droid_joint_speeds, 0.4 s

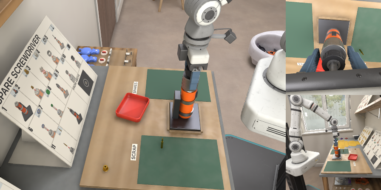R joints -45 8 123 0 49 -166, 344 279 194, 0 0 -100, -51 86 0, 59. Torso joints 450. Camera 201 911 734, 31 -65 -70, -90 -43 1

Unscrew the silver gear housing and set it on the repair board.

[0.00, 0.00, 0.01, 0.00, -0.01, 0.00, 0.46, 0.000]
